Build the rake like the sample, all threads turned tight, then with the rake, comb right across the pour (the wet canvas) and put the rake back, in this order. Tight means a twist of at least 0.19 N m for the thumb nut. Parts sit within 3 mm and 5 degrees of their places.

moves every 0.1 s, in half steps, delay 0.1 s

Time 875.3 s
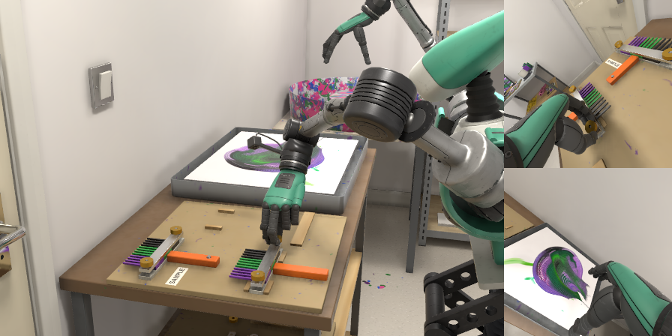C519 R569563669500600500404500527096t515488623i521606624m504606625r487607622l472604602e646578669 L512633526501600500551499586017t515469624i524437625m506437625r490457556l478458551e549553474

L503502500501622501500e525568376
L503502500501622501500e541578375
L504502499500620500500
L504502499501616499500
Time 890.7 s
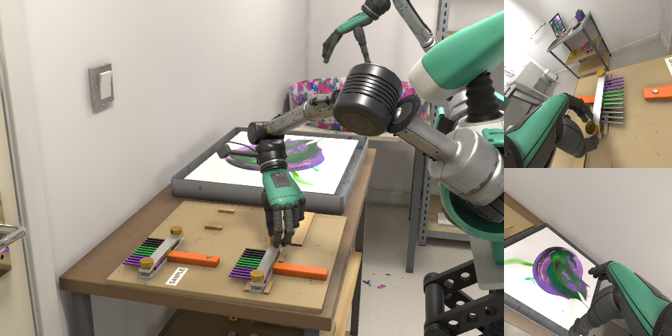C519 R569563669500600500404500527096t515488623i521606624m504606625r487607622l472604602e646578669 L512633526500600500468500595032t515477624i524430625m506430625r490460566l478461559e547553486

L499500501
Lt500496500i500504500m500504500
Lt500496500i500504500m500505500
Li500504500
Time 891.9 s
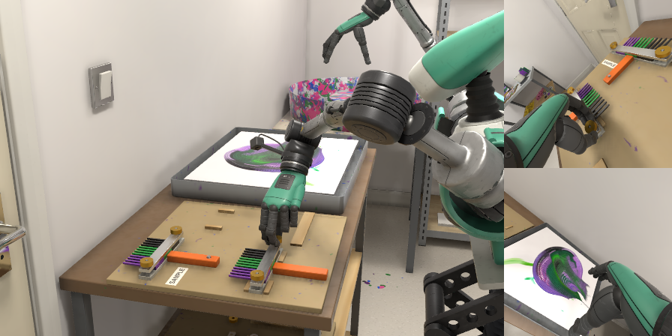C519 R569563669500600500404500527096t515488623i521606624m504606625r487607622l472604602e646578669 L512633526501600500555499583018t517469624i523437625m506437625r491460563l479461556e549555471

L503498497500616500500t498486496r499500497l500499498e534574376
L501498499501616499500l500499498
L501500499503618500500t498487496r500499497l500499498
L501500499503614500500e564560414
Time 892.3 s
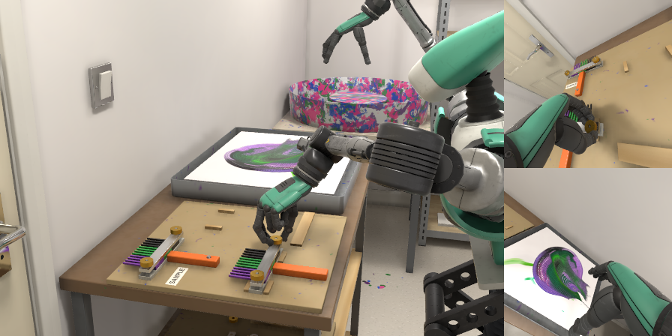C519 R569563669500600500404500527096t515488623i521606624m504606625r487607622l472604602e646578669 L512633525501600499599499513017t516469624i524437625m505436625r490460559l479460554e555569446

L500500497503606500500
L500498497501598499500m501507497r500499499l500499499
L500498497501596499500
L499500499501594499500
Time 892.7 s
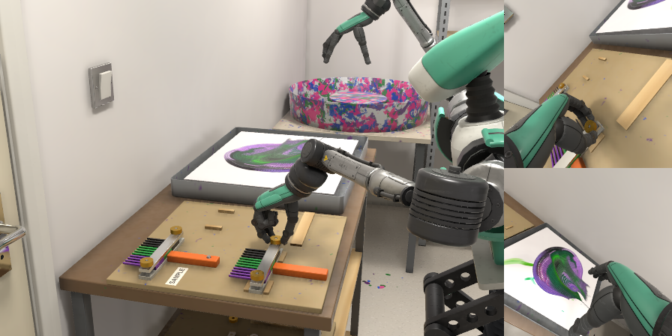C519 R569563669500600500404500527096t515488623i521606624m504606625r487607622l472604602e646578669 L512633525500600499580499440017t516469624i524437625m506436625r490459557l479459552e566580433

L499500499501594499500t498487496r499499499l500499499e486522503
L499500499501594499500
Re500498500 L499500499503598497500e458516529
L499500499502606496500
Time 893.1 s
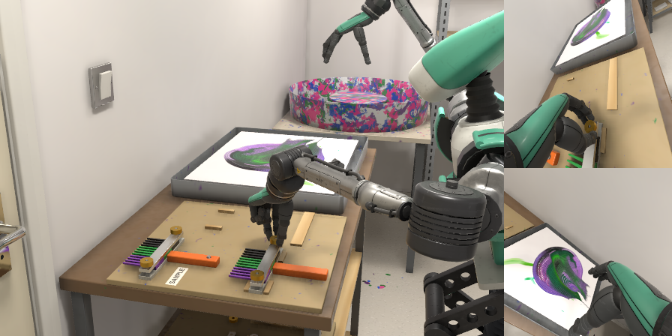C519 R569563669500600500404500527096t515488623i521606624m504606625r487607622l472604602e646578669 L512633525499600498524499403017t515469624i524437625m506436625r490458556l478458551e564584433

L499500499500614497500
L499500501501618499500e431496575
L499500501501620499500
L499500501499620499500e437490593
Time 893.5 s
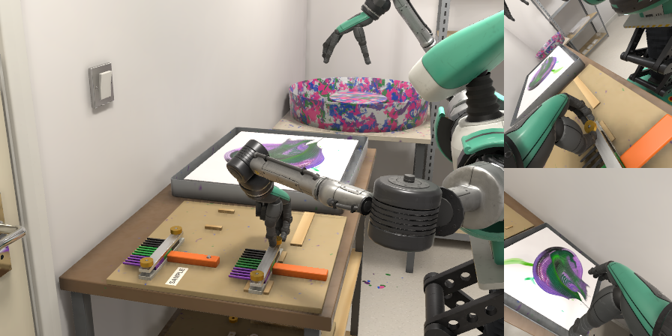C519 R569563669500600500404500527096t515488623i521606624m504606625r487607622l472604602e646578669 L512633525499600500447499415017t515469624i524437625m506436625r490458556l478458551e552585445

L500500503499620499500e447484595
L500500503497618500500
L500500503497618500500e467486584
L499500501497620500500e480468575
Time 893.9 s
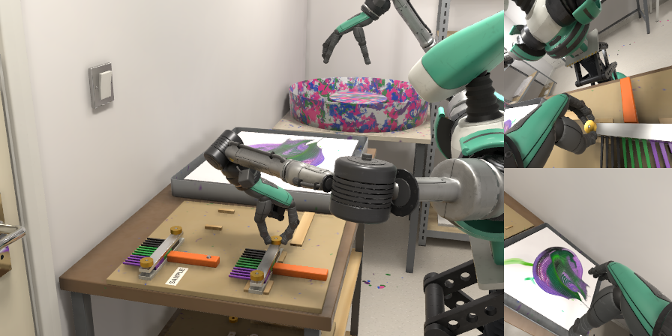C519 R569563669500600500404500527096t515488623i521606624m504606625r487607622l472604602e646578669 L512633525499600501401499485017t515469624i524437625m506436625r490458556l478458551e541583463

L500498500497620500500e492450563
L501498501497618500500e502442548
L500498500497600500500e505454531
L501498499497558500500
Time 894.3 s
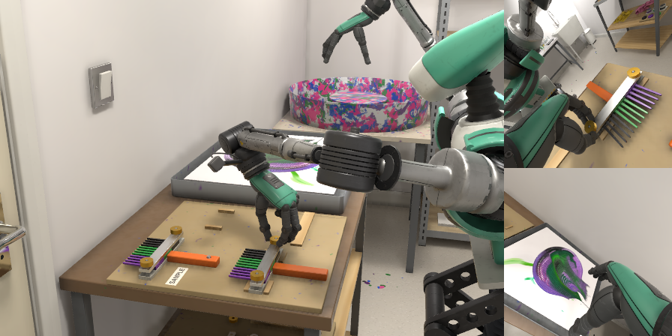C519 R569563669500600500404500527096t515488623i521606624m504606625r487607622l472604602e646578669 L512633525500600502424499565017t515469624i524437625m506436625r490458556l478458551e539574475

L501498499
Lt499491497i499504499m500505498r500499499
Lt500490497
Lt500494498i499502499m500503499
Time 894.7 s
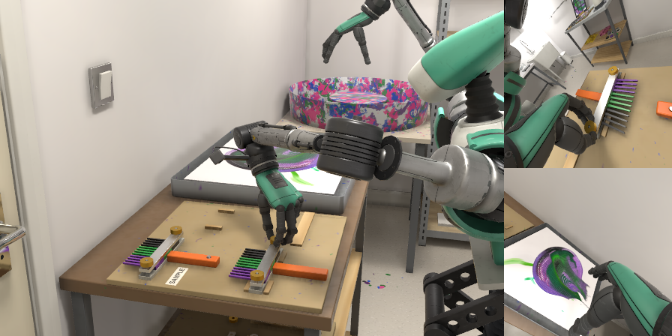C519 R569563669500600500404500527096t515488623i521606624m504606625r487607622l472604602e646578669 L512634525500600501443499582018t514470624i524437625m506436625r490457556l478458551e539572477

Lt500498500i500501500m500501500r500501500
L501498499500484500500t500501500i500499500m500499500
L501496499500440500500i500498500m500498500e499504496
L501494499500400500500t500501500i500498500m500497500
L500492497500382500500t500501500i500497500m500497500e506508463
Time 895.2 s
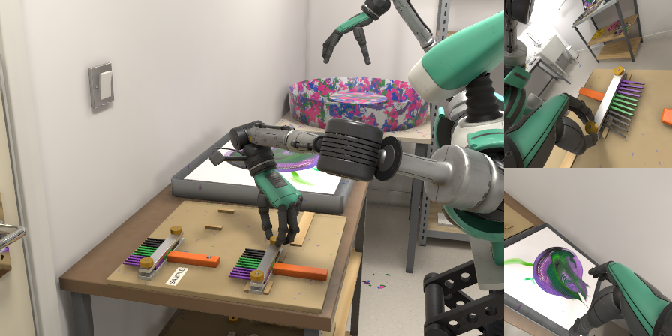C519 R569563669500600500404500527096t515488623i521606624m504606625r487607622l472604602e646578669 L512633525500600501429500571022t514472624i524436625m506435625r490458556l478458551e539572477

L502492496500380500500t500504500i500496500m500496500r500500503l500501501e512508447
L501488499501380501500t501504500i500496500r500501503l501502505e521504430
L503490500501380501500i500497500m500497500r500501507l501503505e530504419
Re496504501 L503494500500380500500t501502500l501502505e539514407
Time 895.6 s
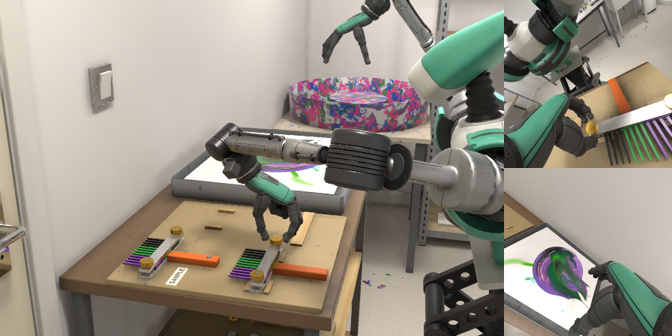C519 R569563669500600500404500527096t515488623i521606624m504606625r487607622l472604602e646578669 L512631525499600500400499494029t514475624i524432625m506431625r490459558l478459552e542574467

L501496499503380500500t500501500r500500503l500500503
L501500499503382500500r500500502l500500503
L500496500501382501500i500499500r500500502e567508414
L503498500501380501500r500500502
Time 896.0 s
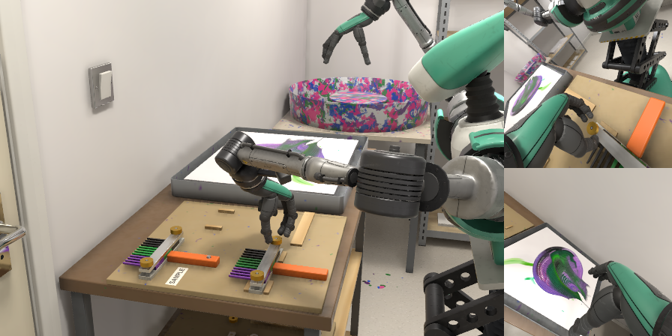C519 R569563669500600500404500527096t515488623i521606624m504606625r487607622l472604602e646579669 L512631525500600499440499420032t515477624i524430625m506429625r490459563l478460558e551577448

L504498502501384501500r500500502e568506435
L503498503501396501500l501500501
L500498503501406501500
L500498503501408501500e526520475
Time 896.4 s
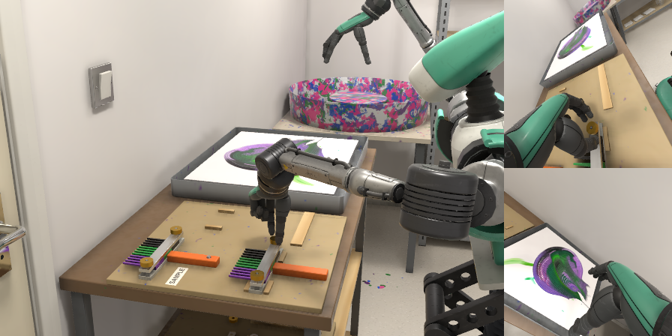C519 R569563669500600500404500527096t515488623i521606624m504606625r487607622l472604602e646579669 L512631525500600498517498401033t515477624i524429625m506429625r490459566l479461559e564578435

L501498501501408501500e512522486
L501498501501408501500e496516498
L499498501500402500500
L499500501499394501500e457482536
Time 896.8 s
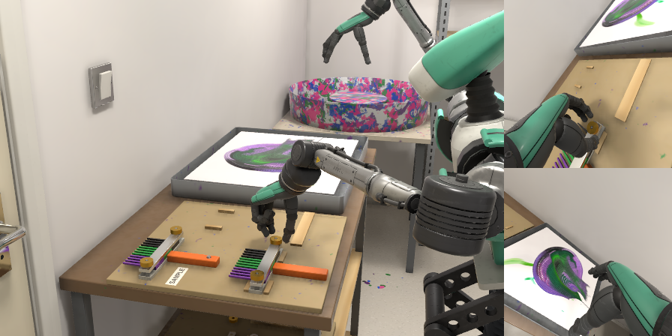C519 R569563669500600500404500527096t515488623i521606624m504606625r487607622l472604602e646579669 L513631525500600500574499433033t515477624i524429625m506429625r490459566l479461560e567581432

L499498501499388501500
L499500501499384501500
L497498500497380500500e429448599
L499500501497380500500e435448609
